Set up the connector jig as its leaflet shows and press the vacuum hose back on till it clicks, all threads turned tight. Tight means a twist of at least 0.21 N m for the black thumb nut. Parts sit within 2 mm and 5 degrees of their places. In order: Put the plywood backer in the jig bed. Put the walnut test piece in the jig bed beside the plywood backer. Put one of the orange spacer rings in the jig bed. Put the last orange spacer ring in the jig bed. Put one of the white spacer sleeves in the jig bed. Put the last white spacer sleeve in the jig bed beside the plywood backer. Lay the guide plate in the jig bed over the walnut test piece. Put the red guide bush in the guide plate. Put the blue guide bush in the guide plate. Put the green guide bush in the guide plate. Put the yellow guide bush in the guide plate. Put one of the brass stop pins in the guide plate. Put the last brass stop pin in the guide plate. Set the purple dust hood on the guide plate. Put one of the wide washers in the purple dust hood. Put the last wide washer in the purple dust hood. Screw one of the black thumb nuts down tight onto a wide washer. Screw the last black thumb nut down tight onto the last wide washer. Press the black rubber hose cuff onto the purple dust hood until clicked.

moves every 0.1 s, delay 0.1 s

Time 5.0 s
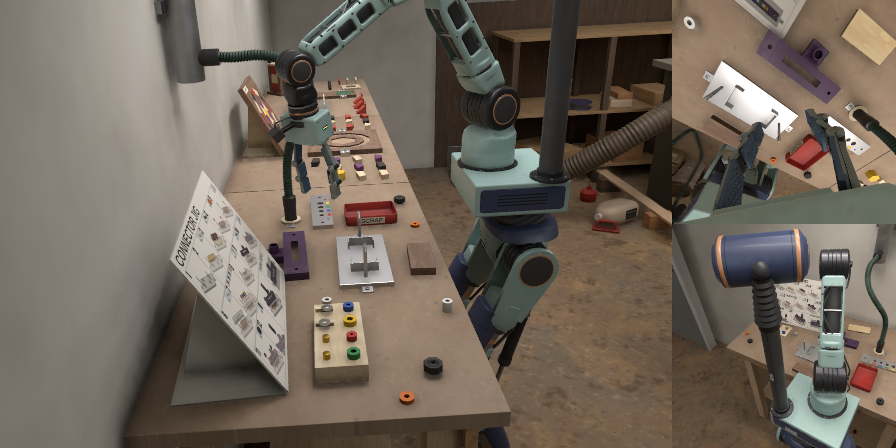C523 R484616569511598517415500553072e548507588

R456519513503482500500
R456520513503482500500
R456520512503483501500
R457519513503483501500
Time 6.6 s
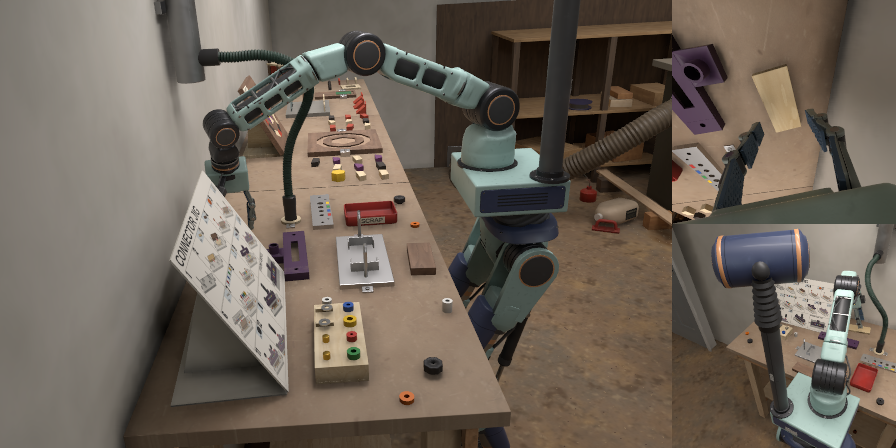C523 R429644588492594533402499479072e513545587

R501520498501502500500
R501524499501502500500
R501521499
R500514500
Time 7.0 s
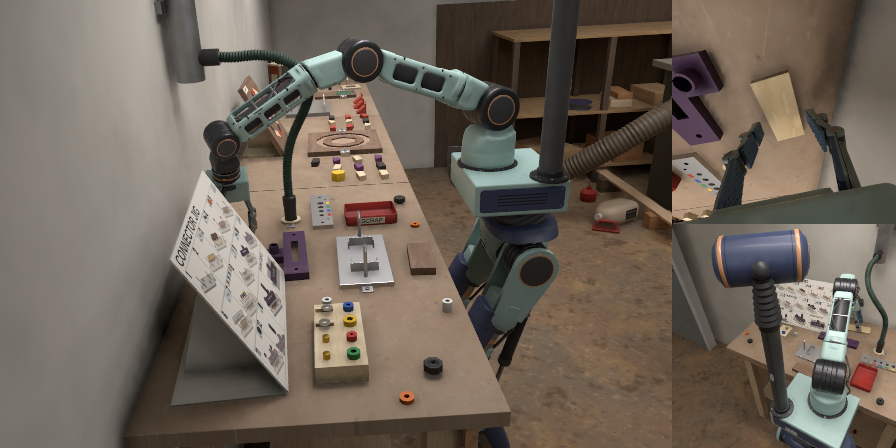C523 R430651587493594534402500481072e511549586

R500507500500500500478
R500502500500499500500
R500501500500498500500
R500500500500498500500
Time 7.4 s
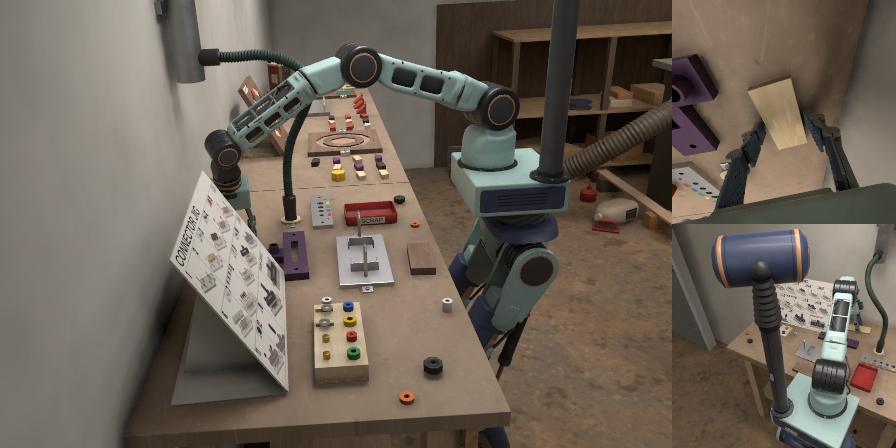C523 R430655587493594534402500480060e511551586

hold
hold
R500496500500500500493
R501491500
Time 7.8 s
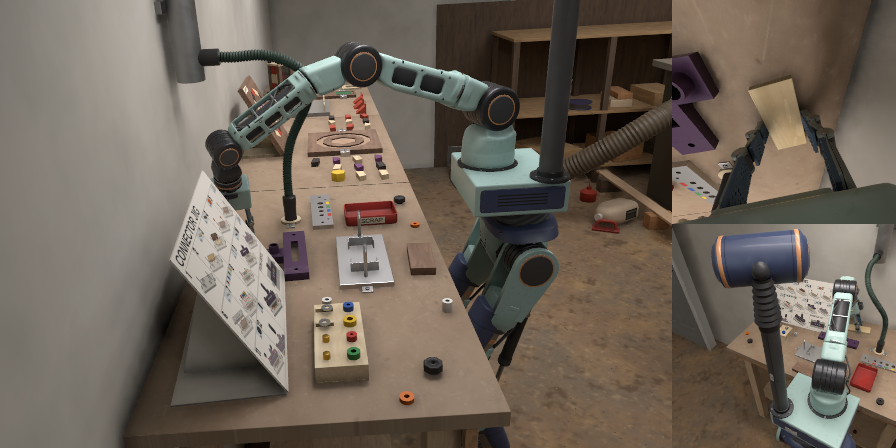C523 R430655587492594534402500479055e511551586

R507483498
R515477495500501500500
R528475491500502500500
R540477489500503499500
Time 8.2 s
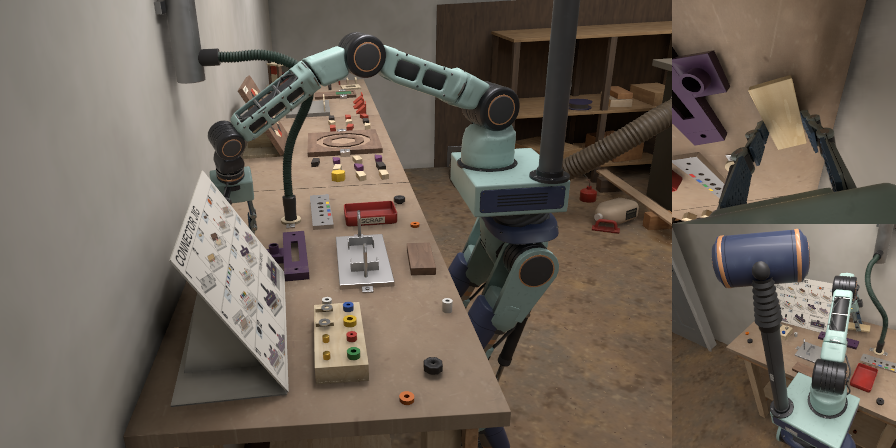C523 R432650587492594534402499479055e514544585

R547482487500504499500
R549487486500504499500
R551491485500504499500
R552493484500504499500e529474490
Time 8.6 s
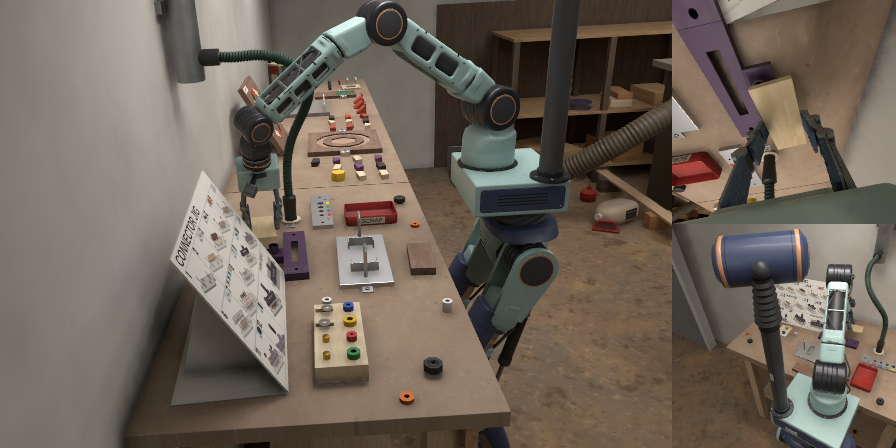C523 R452640580493594534401499484055e526528583

R552495485501503499500e528478491
R552496485501503499500e527481494
R551497485500504499500e526483495
R552498484500504499500
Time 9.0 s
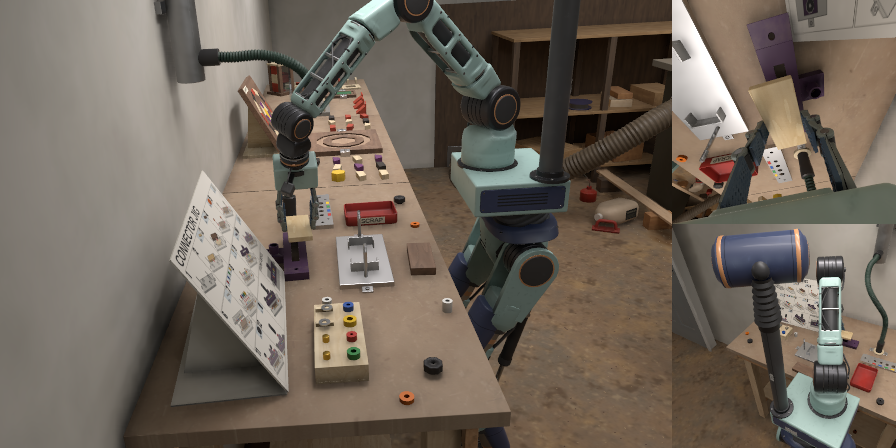C523 R474638572495594535401499488055e538517579

R552501485500504499500
R551503485500504499500
R546507486500504499500
R540511488
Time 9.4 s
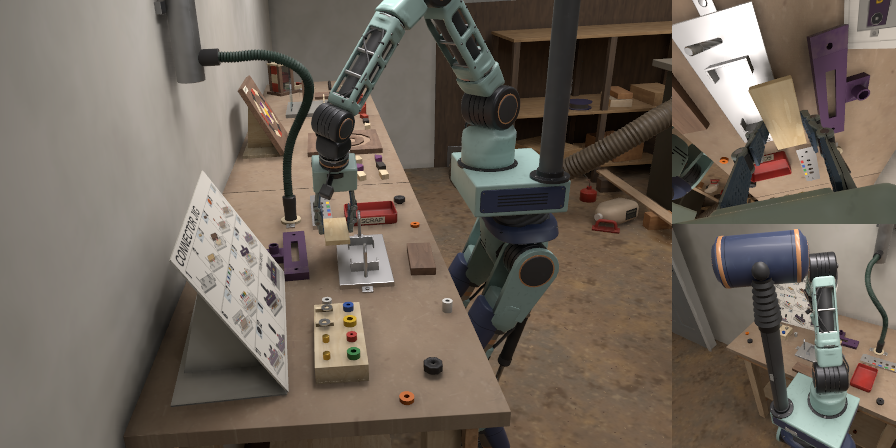C523 R496638565497594534400499494055e549510577

R527513492500502499500
R513513496
R505509499
hold
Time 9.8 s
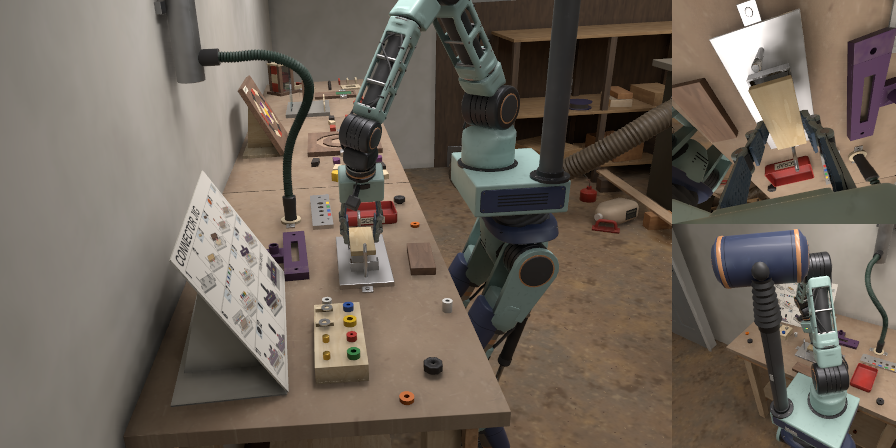C523 R509643560498594535400499497055e552510573

hold
hold
R499503500
R499506500
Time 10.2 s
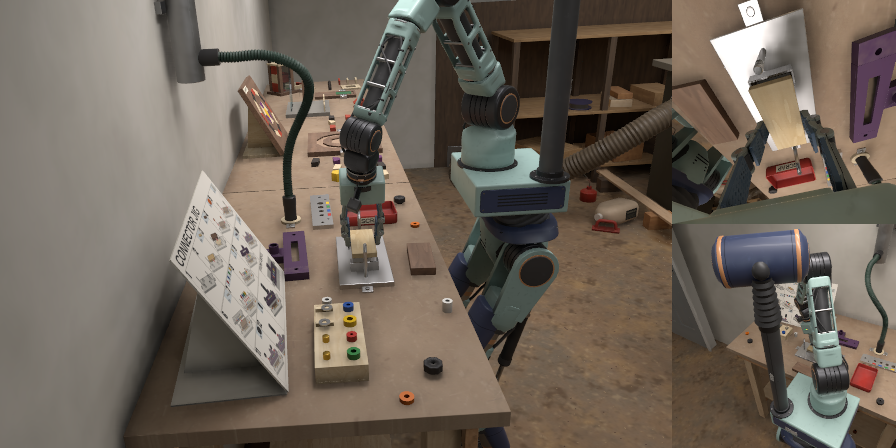C523 R509644560499594535400500497055e552511573

R499507500
R499505500
R499504500
R500504500
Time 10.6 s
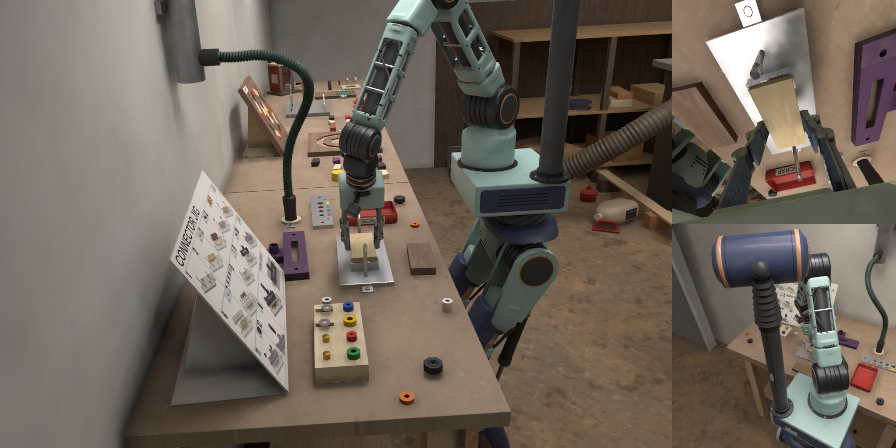C523 R509647560499594535400500497055e550512572

R500503500
hold
hold
R500505501
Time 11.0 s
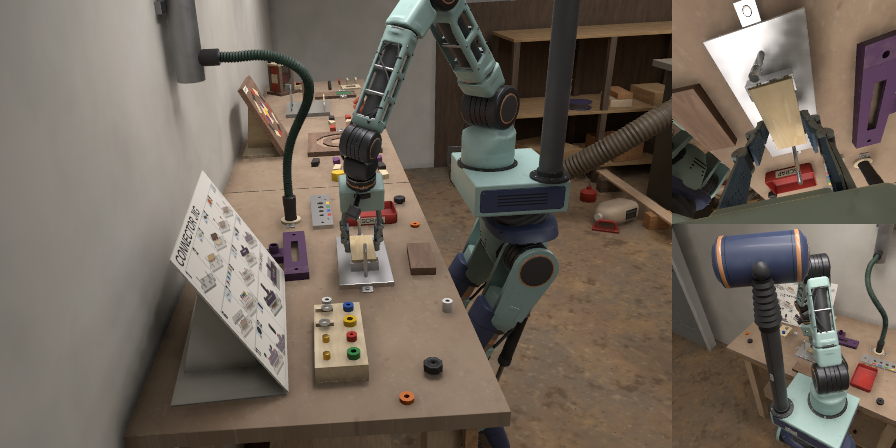C523 R509648560499594535400500497055e550513572

R500509501
R500510501
R500508500499500501500
hold
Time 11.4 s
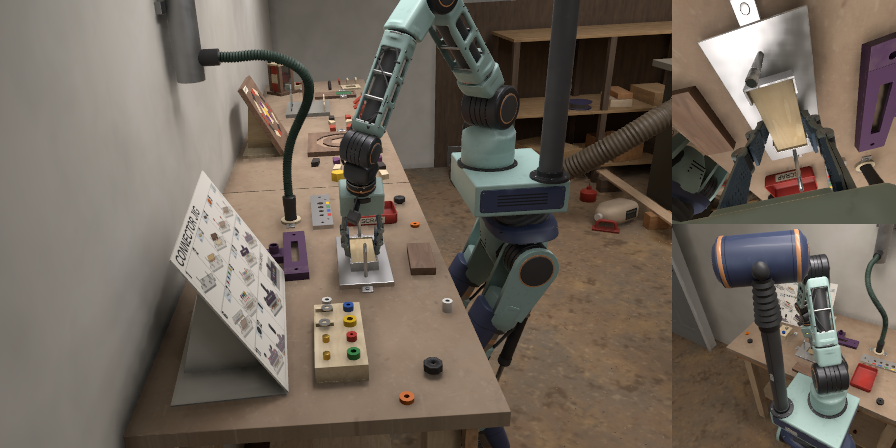C523 R509651561499594535400500497055e548514570

R500501500
R500501500500500500504
hold
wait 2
R500501500500500500510
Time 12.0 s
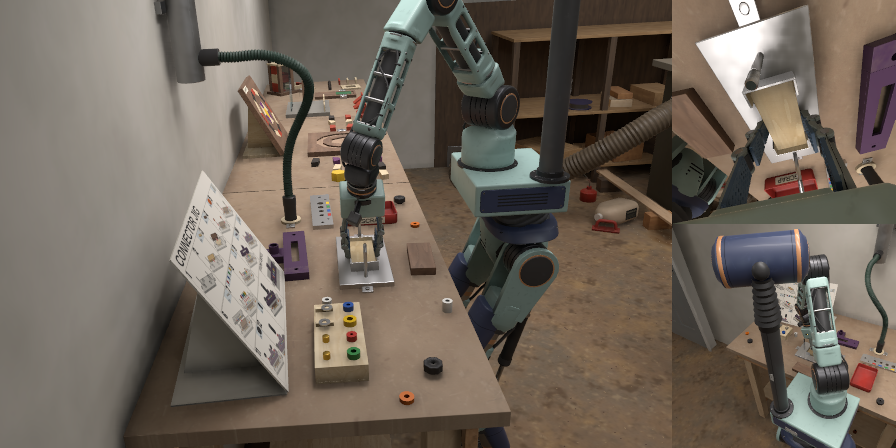C523 R509652561498594534400499497055e548514570

R500501500500500500509
hold
hold
R500498500
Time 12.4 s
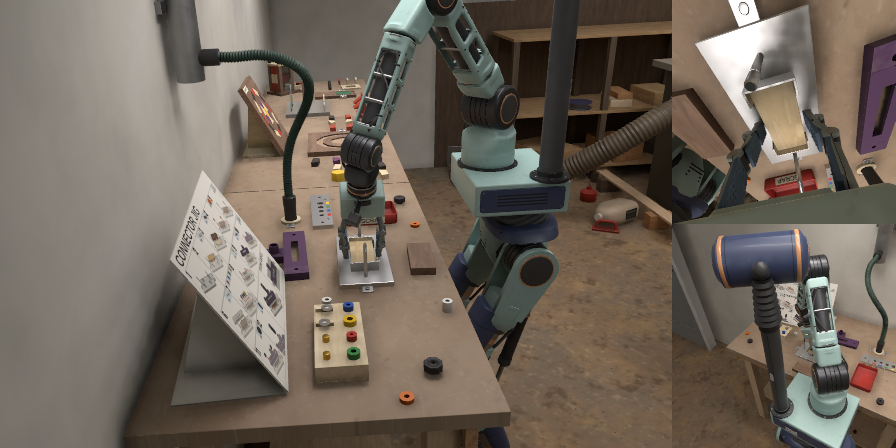C523 R509652561498594534400499497064e548515570

R500494500
R502489500
R504483500
R513481499498501500500
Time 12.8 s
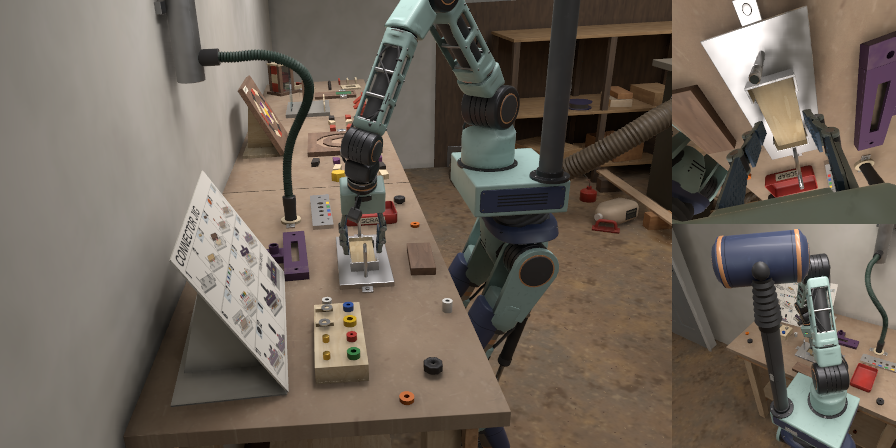C523 R509649561498594534400499497064e549513571

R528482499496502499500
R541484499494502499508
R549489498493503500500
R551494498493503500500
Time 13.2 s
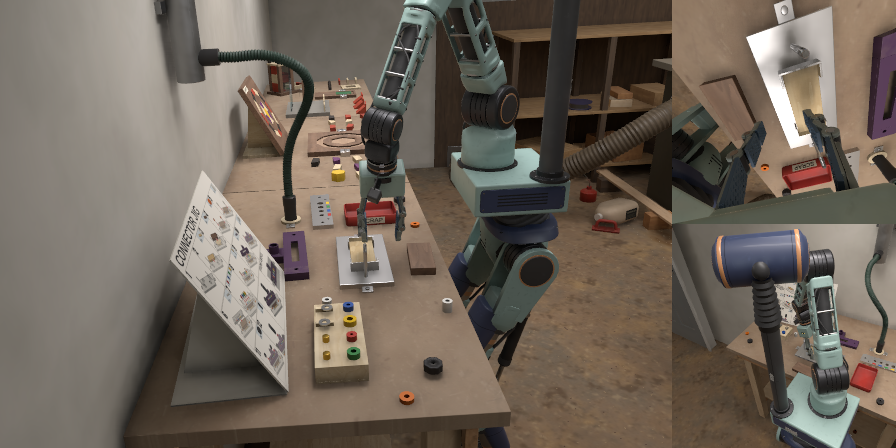C523 R523641560499596527400499500068e558505578

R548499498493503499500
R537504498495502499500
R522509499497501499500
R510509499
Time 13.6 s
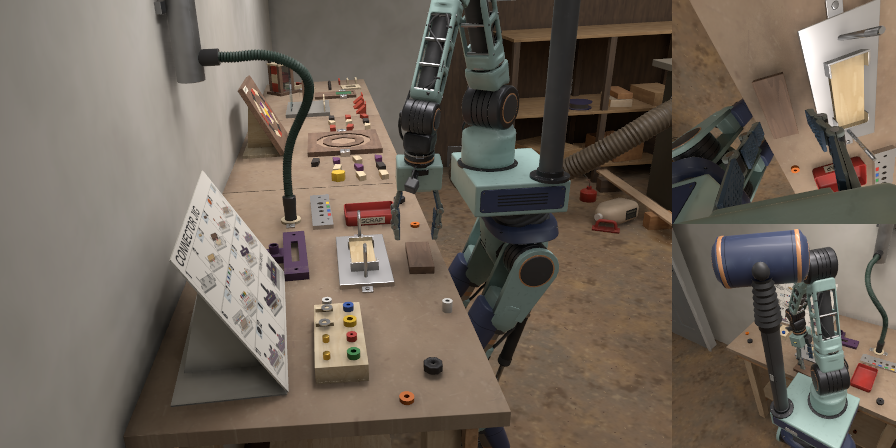C523 R541641558499598519400498503072e569499584

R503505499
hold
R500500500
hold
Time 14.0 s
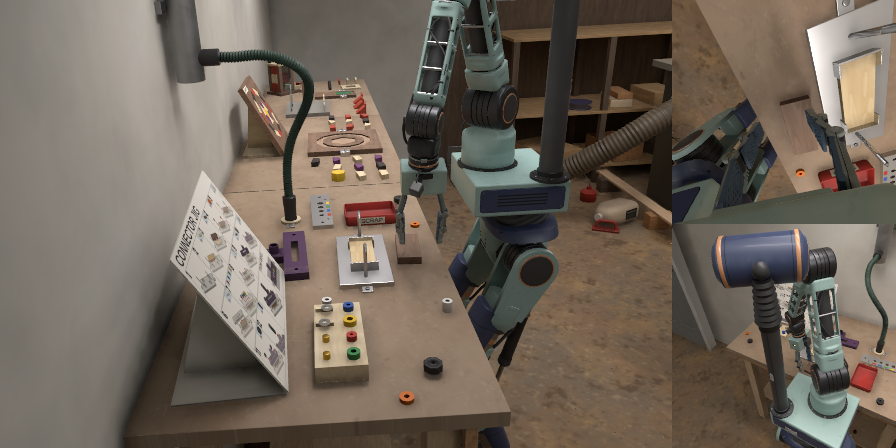C523 R543643558499598518400499503072e569500583

hold
R495497509503501500500
R490494519507501500500
R487494526510501500500
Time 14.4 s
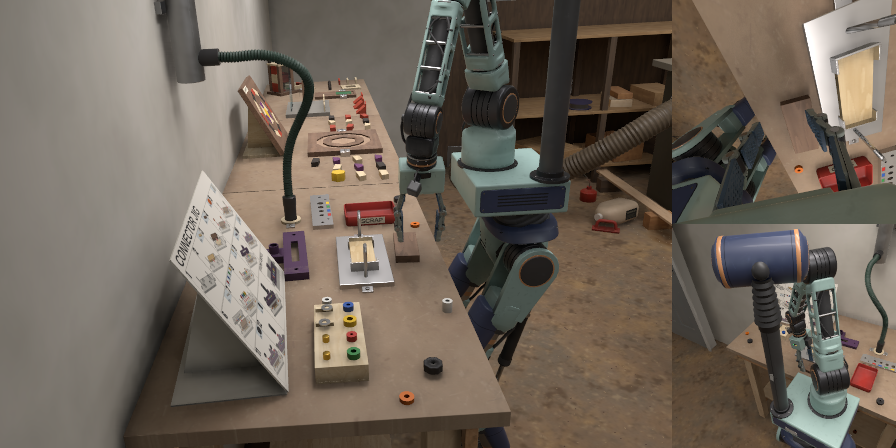C523 R541642561500598521400499504072e569500584

R486497527511501500492
R490503520508500500500
R494507511505500500500
R498505505
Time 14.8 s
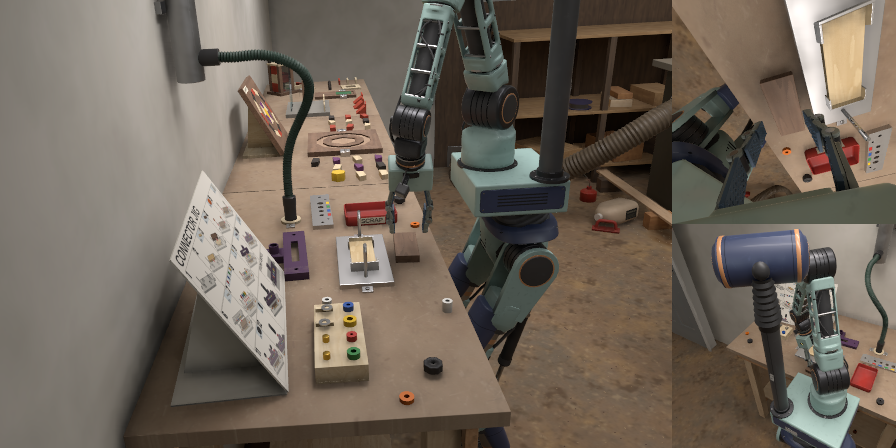C523 R537642570501594533400499505064e566501582

hold
hold
hold
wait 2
R498510503500501500500
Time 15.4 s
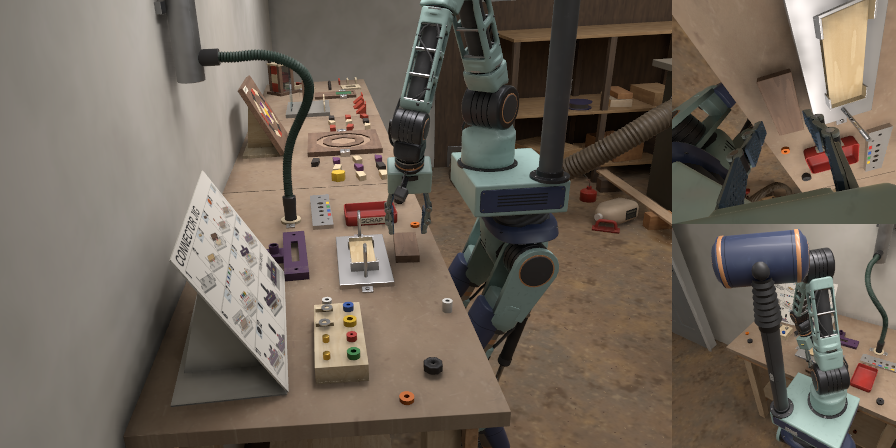C523 R537643571501594535400499505064e565502581

R497521506500502500500
R497524505
R499522502
R500515500
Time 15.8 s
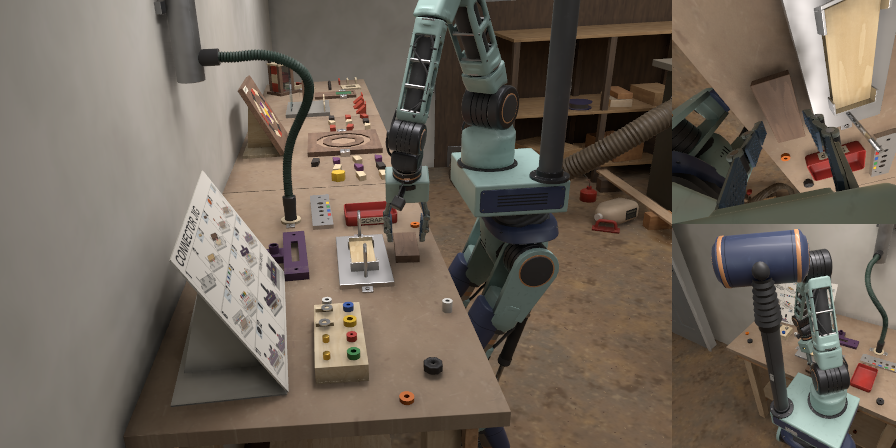C523 R536650573502594535400499507064e560505576

R500508499500500500486
R500502500500499500500
R500500500499497501500
hold
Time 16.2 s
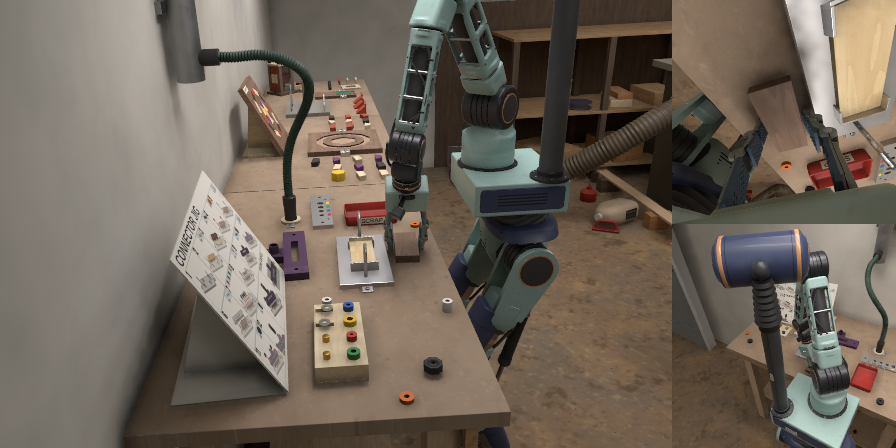C523 R536654573502594535400500506056e557508573

R500500500500500500500
R500500500500500500492
R500500500500500500500
hold
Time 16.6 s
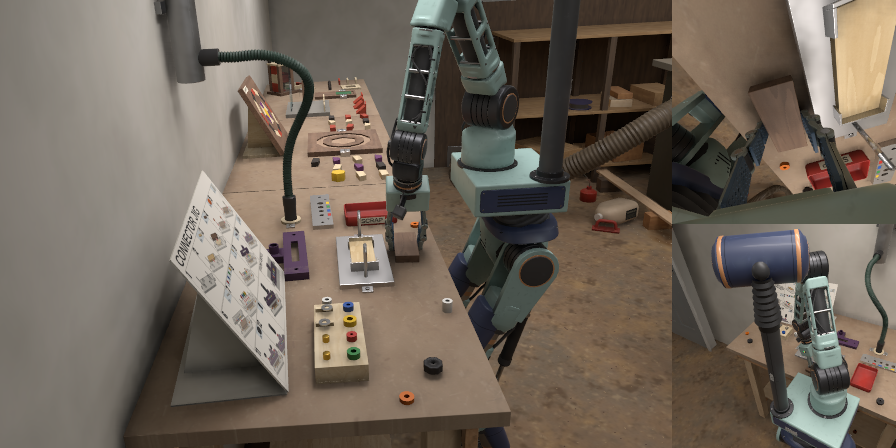C523 R536654573501594534400499504055e558507573

hold
R500497500
R499493500
R496488498
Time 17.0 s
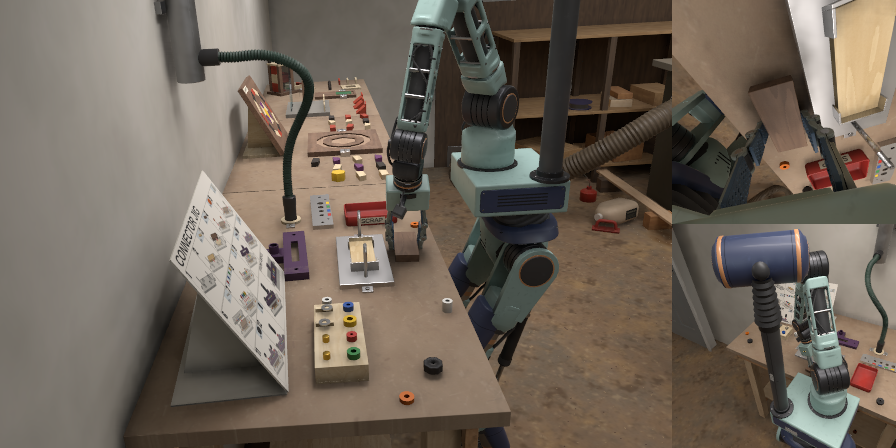C523 R535654573500594534400499504055e558507574

R489484494500499500500
R478481488501498500500
R467481483501497500500e497500501
R462485480500497500500e492504497
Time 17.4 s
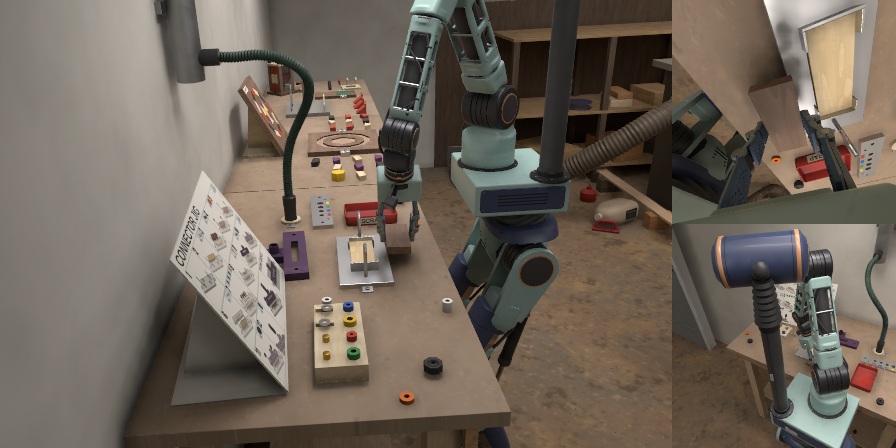C523 R528646569500594535400499502055e560505577

R462488480500497500500e489507495
R467494483500497500500
R473500486500497501500
R483505491500498501500
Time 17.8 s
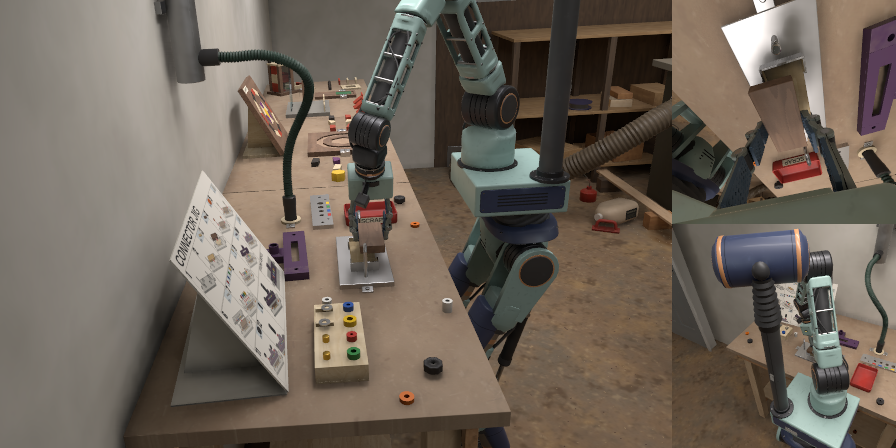C523 R513642562499594535400500498055e555508575

R491507495
R497505499
R499502500
R500500500
